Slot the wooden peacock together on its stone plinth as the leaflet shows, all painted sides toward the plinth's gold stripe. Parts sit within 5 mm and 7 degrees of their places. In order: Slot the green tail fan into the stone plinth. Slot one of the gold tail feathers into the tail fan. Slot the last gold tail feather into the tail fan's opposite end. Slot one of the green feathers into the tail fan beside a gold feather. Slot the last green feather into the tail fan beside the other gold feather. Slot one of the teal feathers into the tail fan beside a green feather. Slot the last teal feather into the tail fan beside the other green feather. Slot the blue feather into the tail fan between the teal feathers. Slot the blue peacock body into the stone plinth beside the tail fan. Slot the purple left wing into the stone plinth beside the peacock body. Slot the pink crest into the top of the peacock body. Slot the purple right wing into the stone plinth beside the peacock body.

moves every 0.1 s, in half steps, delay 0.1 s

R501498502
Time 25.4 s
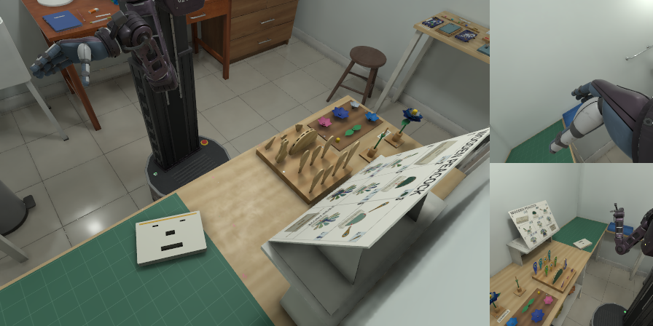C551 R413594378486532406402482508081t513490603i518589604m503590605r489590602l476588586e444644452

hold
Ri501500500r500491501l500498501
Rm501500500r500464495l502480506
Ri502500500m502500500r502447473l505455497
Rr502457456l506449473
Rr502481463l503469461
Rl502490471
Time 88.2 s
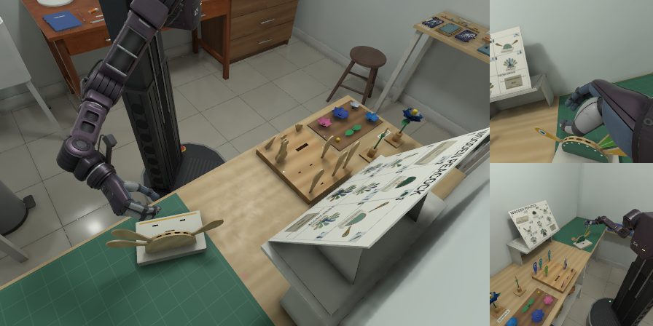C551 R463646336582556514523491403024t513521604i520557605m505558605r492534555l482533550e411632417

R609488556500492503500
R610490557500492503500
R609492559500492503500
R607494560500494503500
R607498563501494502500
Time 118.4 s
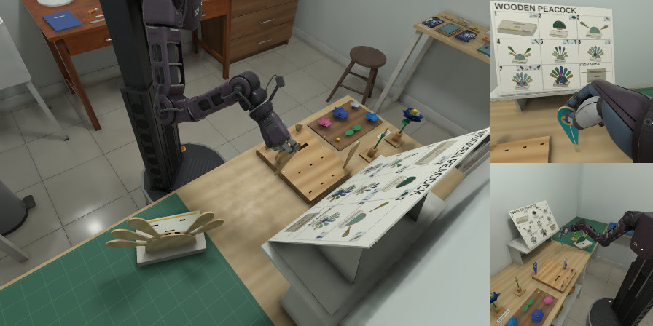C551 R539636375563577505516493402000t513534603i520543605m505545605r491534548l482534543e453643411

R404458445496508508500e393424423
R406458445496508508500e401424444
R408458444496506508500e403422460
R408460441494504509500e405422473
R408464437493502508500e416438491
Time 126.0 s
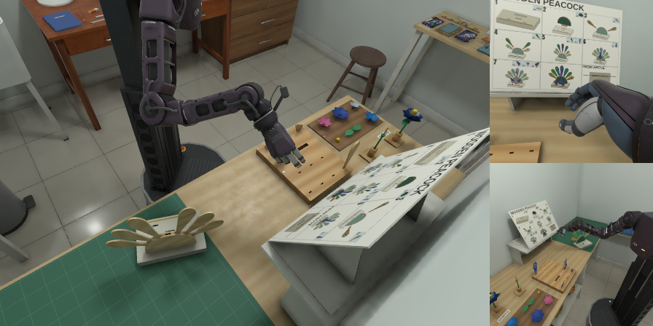C551 R552642374559580506525488404025t513521604i520558606m505558605r492533555l482533550e459636404

R599514563502492496500
R598516564502492496500
R596518565502490496500
R595522564500490497500
R594524562499490496500
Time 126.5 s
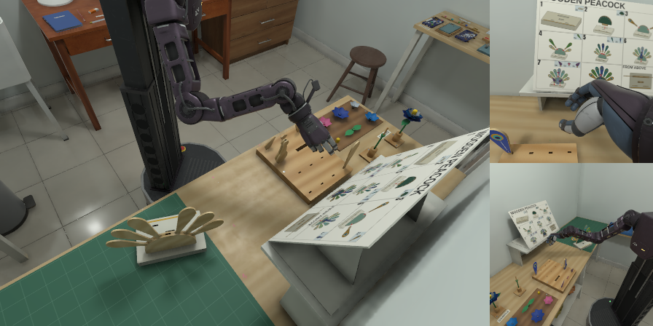C551 R574645388561579511531489406025t513521604i520558606m505558605r492533555l482533550e477638411

R592530563501488494500
R588538564501486494500
R582546559501486494500e556486538
R569554549500486493500
R551560534501486494500
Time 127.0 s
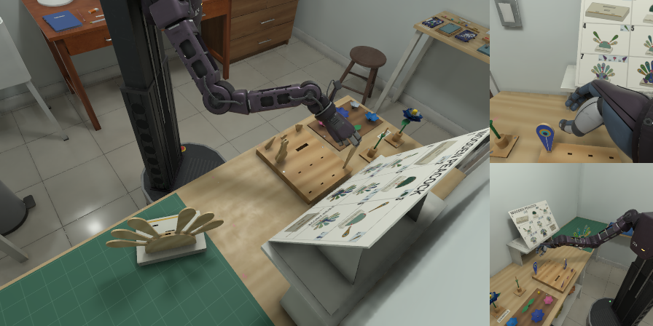C551 R599655405562576518541488410025t513521604i520558606m505558605r492533555l482533550e496635425

R531562522502490496500
R517554510
R505534504
hold
hold
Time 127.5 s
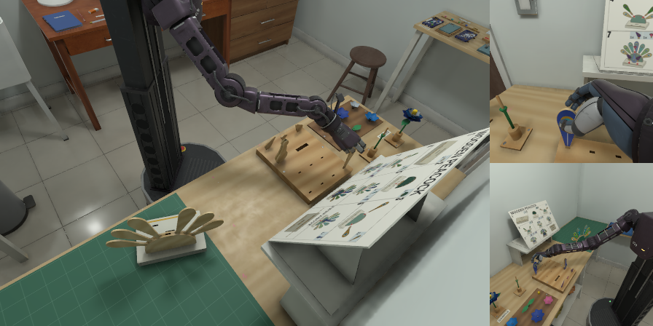C551 R606667409563575522546488412025t513521604i520558606m505558605r492533555l482533550e500634429

hold
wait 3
R496498501
R494498502
hold
hold
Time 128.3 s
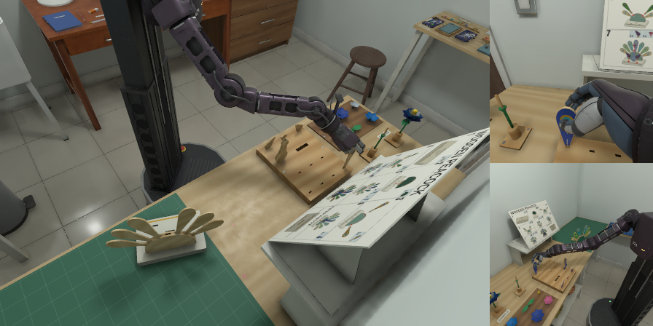C551 R606667409563575522546488412025t513521604i520558606m505558605r492533555l482533550e500635429

hold
Rt500504501i500494500m500496501
R498496504
Rt500504500i500494500m500495500
Rt499506500i500494500m500494500
Rt499506500i500494500m500494500
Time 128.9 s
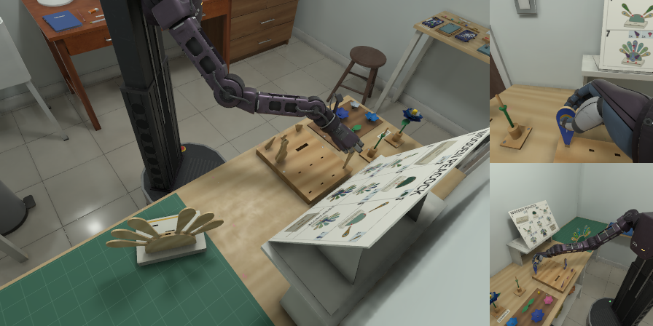C551 R605667409563575522546488412013t513526605i520551606m505552606r492533555l482533550e500635429

Rt500505500i500494500m500494500
Rt500506500i500493500m500494500
R498498501t500506499m500494499
Rt500503499m500497499
Rt502518493i497491496m499492495r500500499l500500499
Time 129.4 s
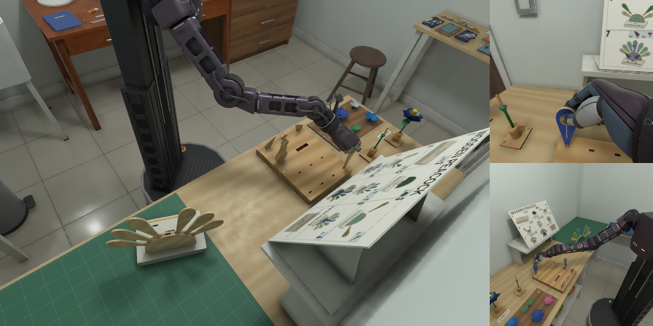C551 R605667409563575522546488412001t512531605i520544606m505545606r492533555l482533550e500635429

Rt505533481i495483491m499485490r500500498l500500498
R500494503t507542470i494478487m498480486r500500497
R500478503t508540471l500500498
R497458502t507539472i494477487m499480486r500500498l501500498
R489456498r500500498
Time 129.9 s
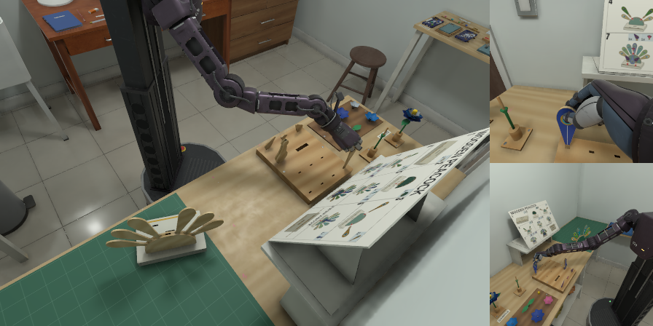C551 R606664409563575522546487412000t512534604i520543606m505545605r492533552l482533547e500635428

R475462494501502502500r500500498l500500498
R452470483502500503500
R429474475505500504500i494477486r500500498l500500498
R408476467506498505500e420516443
R398474464506498505500e411508437
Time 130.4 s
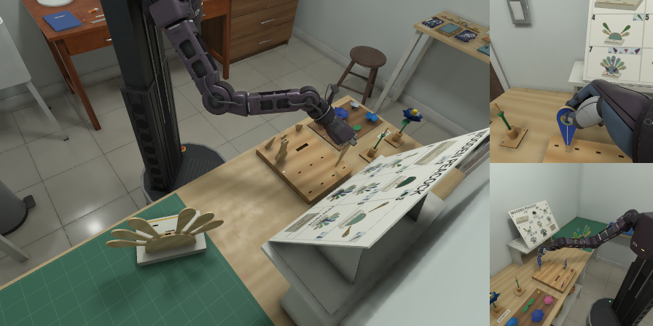C551 R592655404561576524546491412000t512534604i520543606m505545605r492533549l482533544e488638419

R396472461506498505500r500501499l500501499e408500437
R396472461505500504500e408494441
R396472458505500504500
R395472456505500504500
R396472455505500504500t508538473r500501499l500501499
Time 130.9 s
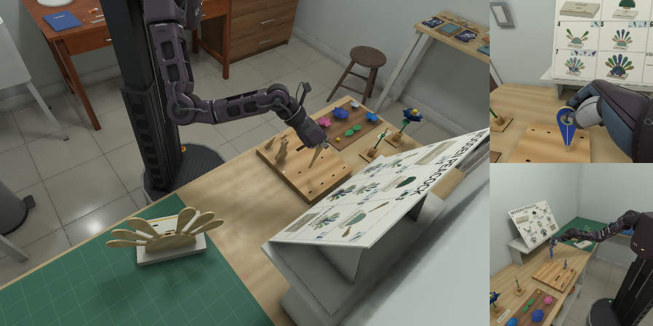C551 R569649394559576528547496412000t512534604i520543605m505545605r492534548l482534543e469637408

R396470455505500504500
R398468454504502505500
R398466454502502503500
R400466453502504503500r499501499
R400466453
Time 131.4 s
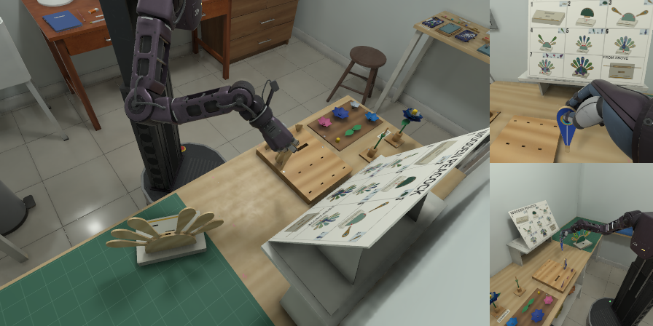C551 R541641382557577529546501411000t512534604i520543605m505544605r492535547l482535543e441628397

R401466451501504502500
R402464449501506502500
R402464446501508502500
R402464446500508500500
R403464447500508500500
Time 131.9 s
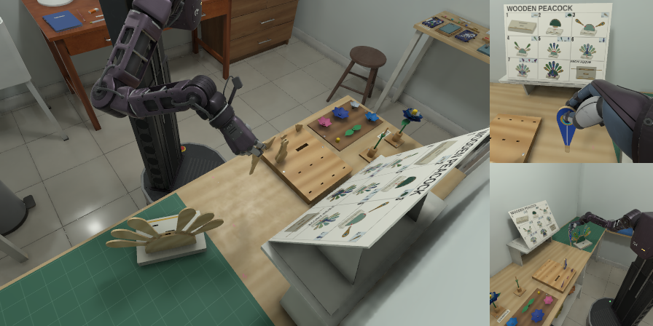C551 R519633370557577528542502409000t512534604i520543605m505544605r491536547l482535542e425624399

R405462446498508501500
R405462443497510500500
R407462442496512498500
R408464444496512498500
R410466443496512498500
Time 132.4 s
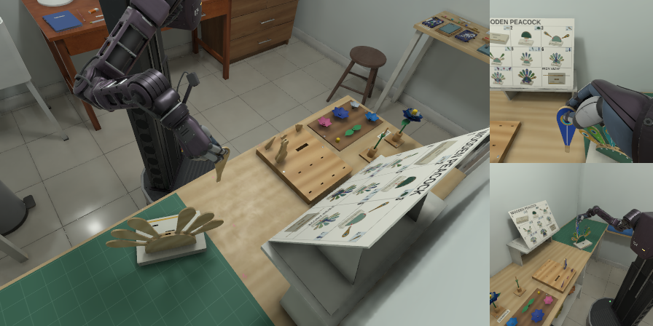C551 R495623356560577522535500406000t512534604i520543605m505544605r491536547l482535542e413622405

R410468440493514498500
R413472437492518496500
R415484436489520496500
R421500437488520494500
R436526445488518494500
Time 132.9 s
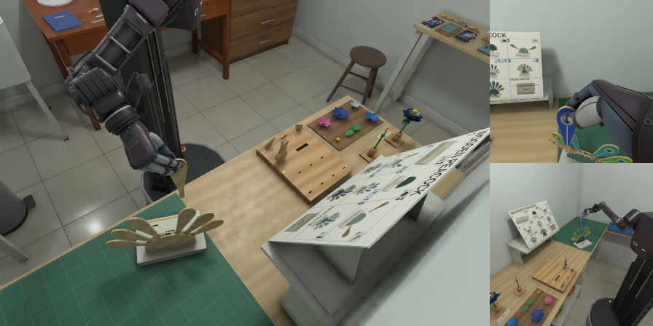C551 R473617340565576509522493403000t512534604i520543605m505544605r491536547l482535542e408620408

R454550455489518496500
R473572470492514496500
R487584482493508498500
R497576492
R500558500
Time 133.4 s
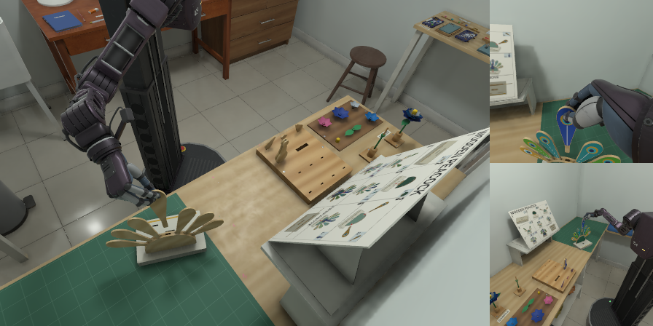C551 R463634330568573496510484402000t512534604i520543605m505544605r491536547l482535542e410629415

R502534503
hold
hold
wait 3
R504498502
R507498502
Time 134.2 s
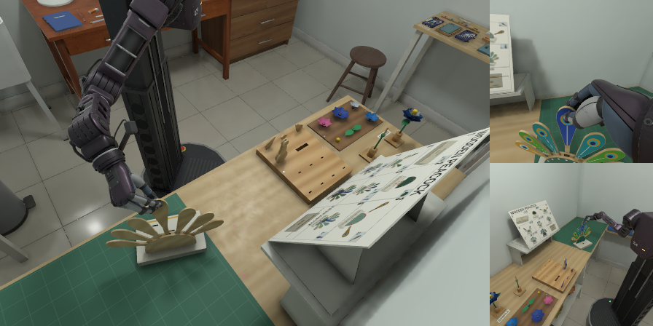C551 R463638330568573496510484402000t512534604i520543605m505544605r491536547l482535542e411631416

hold
hold
Rt507538474i493476486
hold
R501500502501502502500
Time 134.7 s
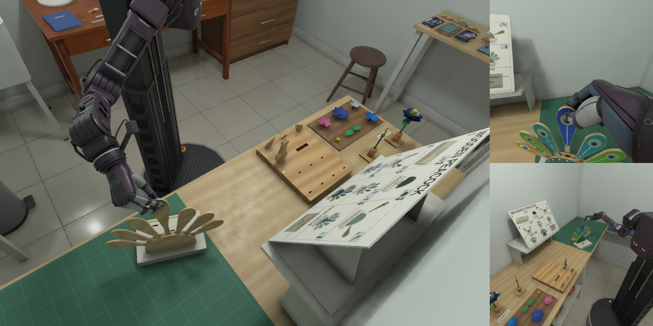C551 R464638330568573496510484402000t512534604i520543606m505545605r491536547l482535542e411631416

R503504500502504503500e495494496
R504508502505506504500
R504512502
R504512502501502502500
R503510500
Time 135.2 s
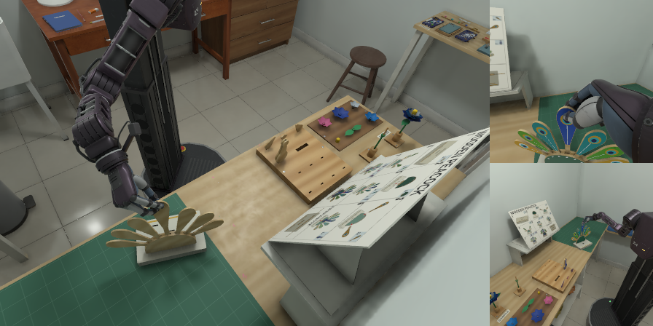C551 R464640330566575495508487401000t512534604i520543606m505545605r491536547l482535542e410630416

R503506500
R503506500
R502506503
R502508503
R502510503
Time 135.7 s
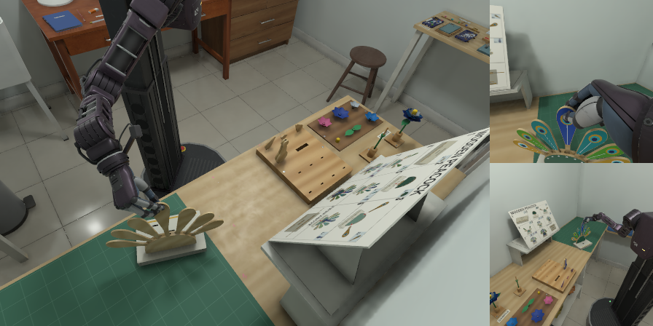C551 R464642330567574495507487401000t513534604i520543606m505545605r491536547l482535542e411631416

R503512500
R503500500
hold
hold
hold
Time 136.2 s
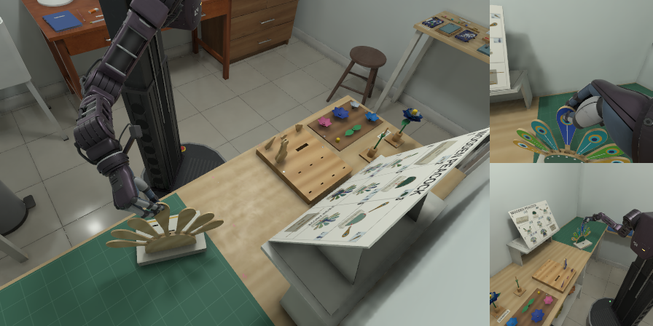C551 R464642329566575495507487401000t513534604i520543606m505544605r491536547l482535542e411631416

hold
hold
R502494503
R502490503
R501488502503500500500
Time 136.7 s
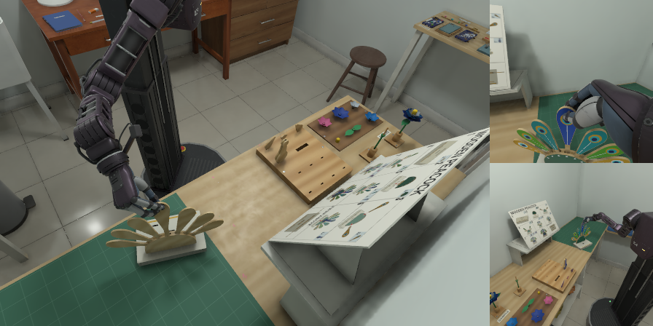C551 R464641330566575495507487401000t513534604i520543606m505544605r491536547l482535542e411631416

R501490502504498499500
hold
hold
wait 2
R502502503i492475485
R502506503
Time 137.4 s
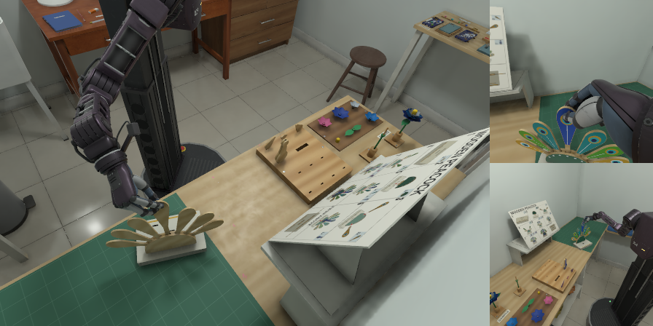C551 R464640330567575497508489401000t513534604i520543606m505544605r491536547l482535542e410630415

R501508502
R503506500
R503506500
R504506502
hold
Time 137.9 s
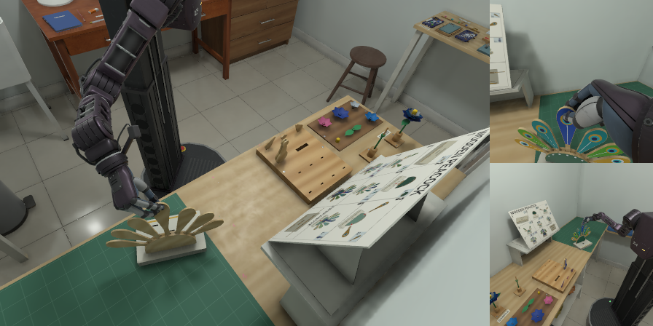C551 R464642330567575497508489401000t513534604i520543606m505544605r491536547l482535542e411630415

R502504503
R501506502
R501508502
R504508502
R504510502
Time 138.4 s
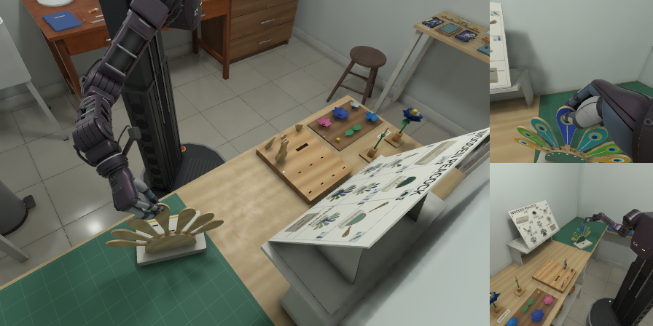C551 R464643330567574497508489401000t513534604i520543606m505544605r491536547l482535542e411631416

R504512502
R501514502
R501516502
R501516502
R504516502
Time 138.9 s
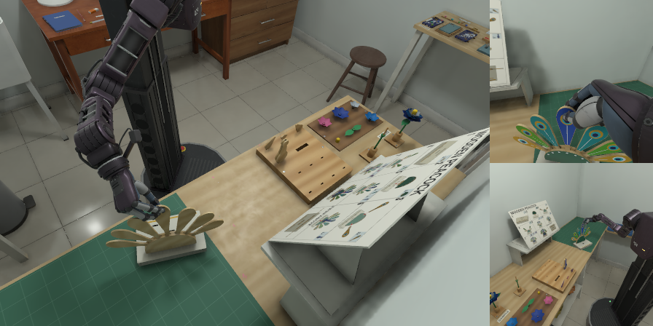C551 R464645330567574497508489401000t513534604i520543606m505544605r491536547l482535542e411631416

R504516502
R502516503
R502514503
hold
hold
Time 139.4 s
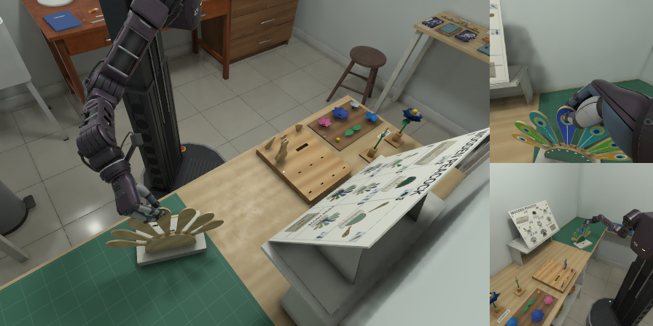C551 R464648330567574497508489401000t513534604i520543606m505544605r491536547l482535542e412632417

hold
R501502502t503521490i496486493m499489494
R501498502t501500500i500499500m500499500
Rt500498500i501502500m501502500
R503496500t500497500i501504500m501504500
R500482503t500491499i500512499m500511499r500500501l500500501
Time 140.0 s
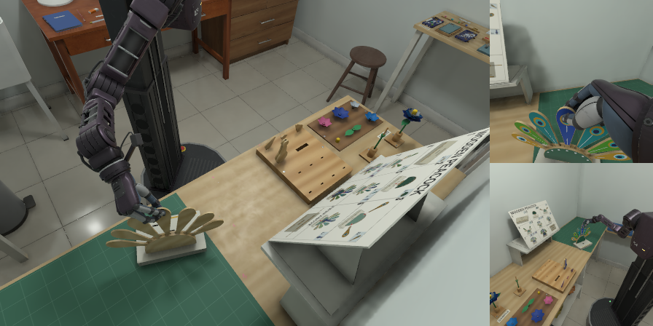C551 R464648330567575497508489401002t513531604i520545606m505546605r491536547l482535542e412632417

R495464504t500484500i500519499m500516500r500498505l500498504
R499458506500498500500t500488500i500514499m500512500r500499504l500499503
R510460510500494497500t500494500i500506500l501498505
R536464521499490496500t500499500r500500502
R560470533501488494500l501499503
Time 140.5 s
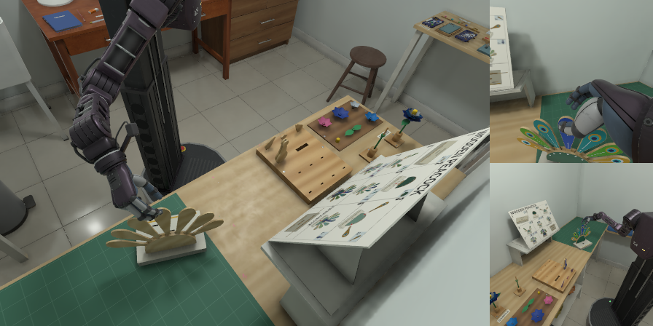C551 R464640331567574499511489401031t513517604i520562605m505561605r491534551l482533547e410630416

R580478547501488494500r500500502
R589488556501488494500r500500502l500500501
R591498562501488494500l500500501
R591502565502488496500r500500502
R591506565500490497500
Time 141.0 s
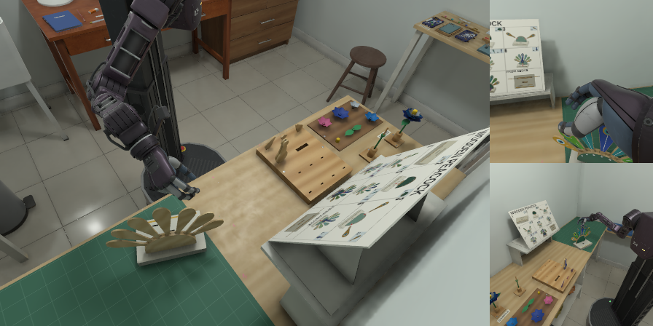C551 R484636344570571506520489403031t513517604i520561605m505561605r491534554l482533550e414633416

R589506563500490497500
R583506558500492497500
R576502551500492497500
R562502543
R547500532502496499500
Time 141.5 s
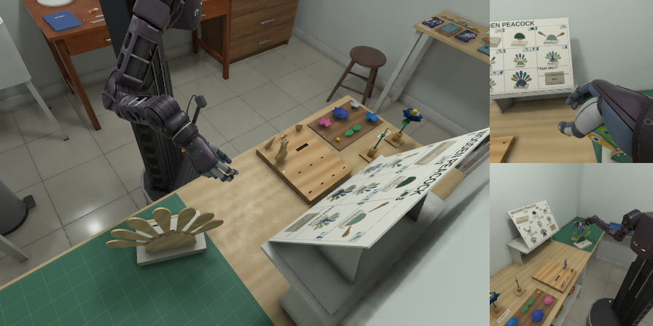C551 R505637358571569512527489404031t513517604i520561605m505561605r491534555l482533550e421639417

R527500520
hold
hold
hold
hold
R501500502
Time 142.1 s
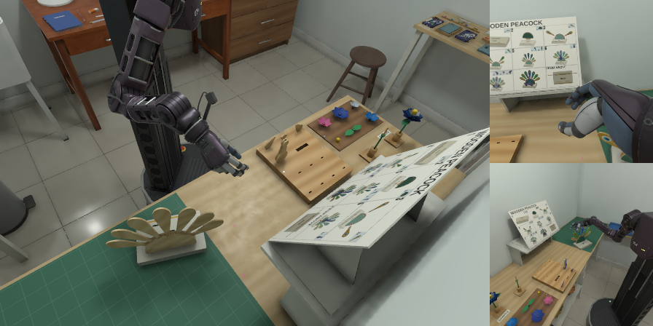C551 R509638361571569513528490404031t513517604i520561605m505561605r491534555l482533550e425640417

R501502502
hold
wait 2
B498504500
B491514500
B483527500
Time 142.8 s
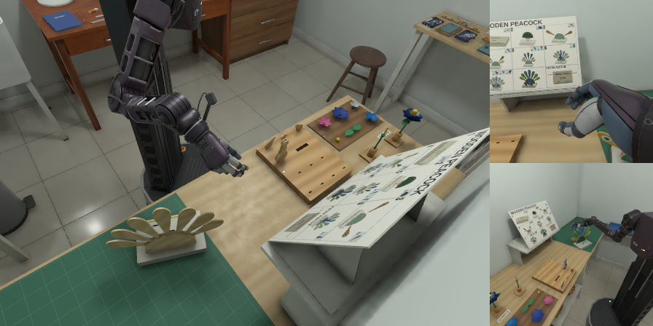C551 R509638361571569513528490404031t513517604i520561605m505561605r491534555l482533550e425641418

B477537500
B477537500
B482530500
B490516500
hold
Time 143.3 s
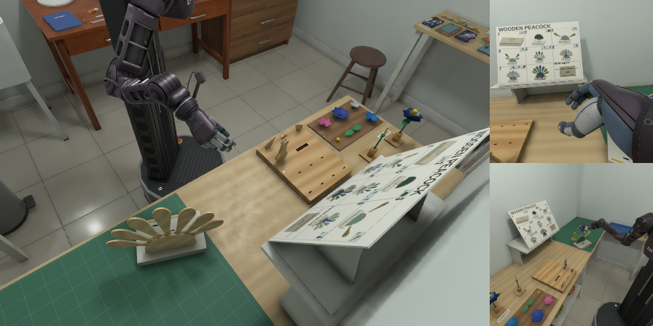C551 R500637381571569513528489405031t513517604i520561605m505561605r491534555l482533550e417641436

hold
hold
hold
hold
hold
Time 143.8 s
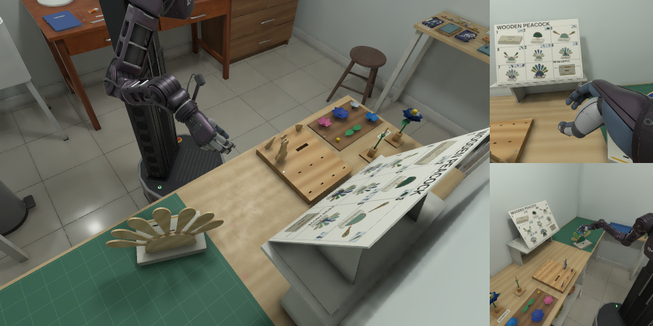C551 R500638379571569513528490404031t513517604i520561605m505561605r491534555l482533550e416641436

hold
hold
hold
hold
R516508515500498500500
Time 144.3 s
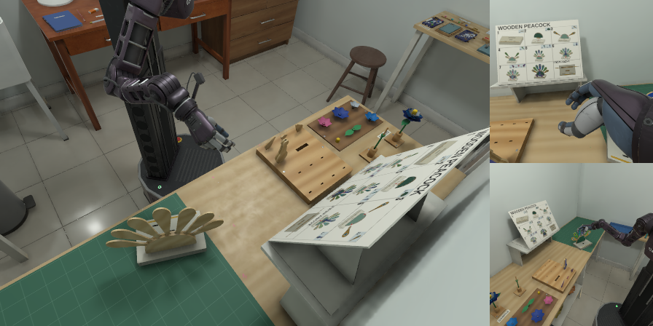C551 R500638380571569513528490404031t513517604i520561605m505561605r491534555l482533550e416641436

R535518526499496498500
R557528540500494497500
R570536550500490497500
R578540557501488494500
R580542560501490494500
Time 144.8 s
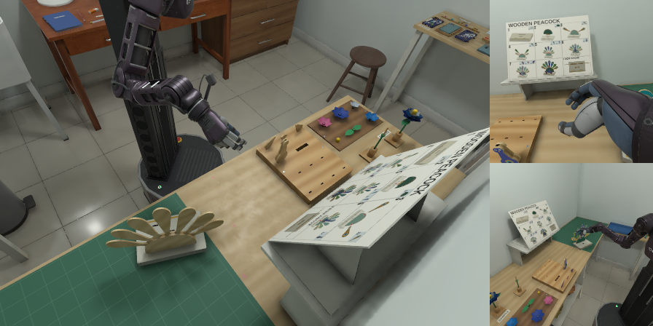C551 R510643387572568516532489406031t513517604i520561605m505561605r491534555l482533550e422644439

R583542561499490496500
R583544561500492497500
R579546559500492497500
R579548559500492497500
R574550555500492497500
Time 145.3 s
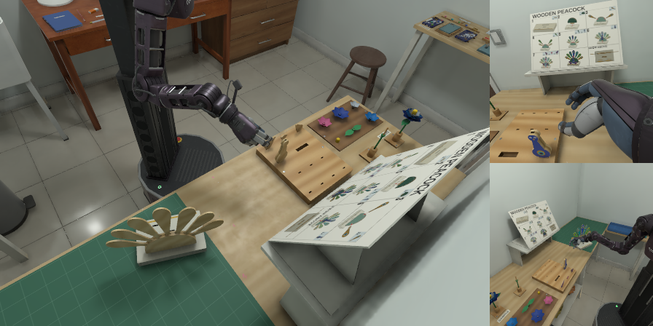C551 R532655403573565523539488409031t513517604i520561605m505561605r491534555l482533550e437652449

R567552550500492497500
R549550536500490497500
R535546524500490497500
R522544513500494497500
R514540509
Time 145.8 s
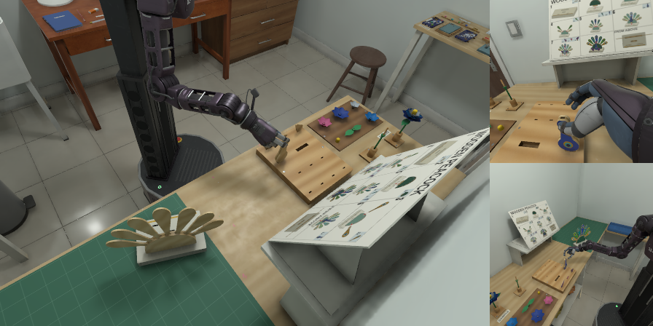C551 R545667412572563529546488412031t513517604i520561605m505561605r491534555l482533550e444654452

R508526507
hold
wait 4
R500498500
hold
hold
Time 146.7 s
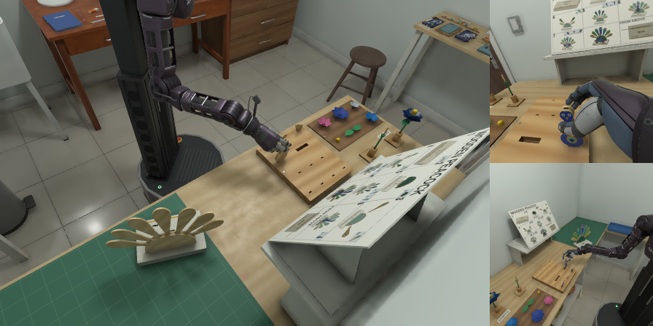C551 R547672413572563529546488412031t513517604i520561605m505561605r491534555l482533550e445654452

hold
Rt500504500i500495500m500496500
R500498500
Rt500504500i500495500m500496500
Rt500503500i500495500m501496500
Rt500503500i500495500m501496500
Rt500503500i500495500m500496500
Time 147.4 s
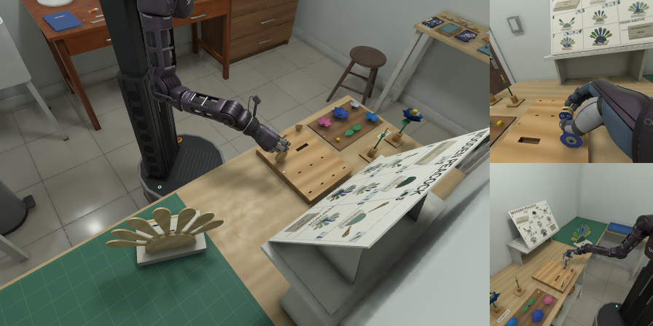C551 R547672413572563529546488412021t513522604i520555605m505557605r491534555l482533550e445654452

Rt500504500i500494500m500495500
Ri500494500m500495500
Rt500504500i499494500m500495500
Rt500499500i499499499m500495500
Rm500495500
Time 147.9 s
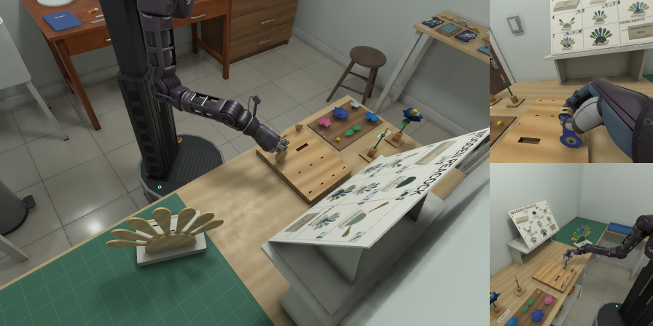C551 R547672413572563529546488412011t513525604i521548606m506549605r491534555l482533550e445654452

Rt500506499i499495499m500499499
Rt501514497i499492499m499498498r500500498l500501498
R500496503t501519494i498490497m499495496l501500498
R500480503m499493496r500500498l501500498
R500462500t502518494i498488495m500492496r500500498l501500498
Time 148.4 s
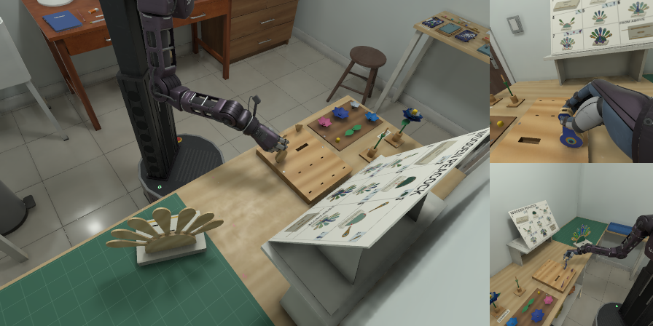C551 R547672413572563529546488412009t513526605i520547606m505548605r491534554l482533548e445654452

R492454493500504500500m500492497r500500498
R480456483501506502500r500500498l500500498
R459458466502508503500r500500498l500500498
R440458447502510503500
R427462435504512502500r500500498l500501498
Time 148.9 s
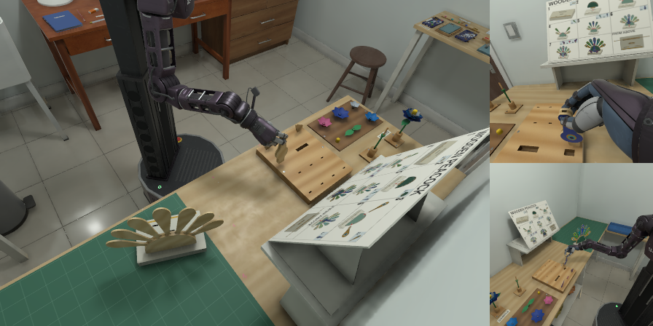C551 R541661407573563527542489410008t512526605i522545606m506548605r492534550l482533545e441652449

R420468430504512502500
R416472428504510502500
R415478429502510503500t503518494r500501498l500501499
R413484427501508502500
R413490427501508502500
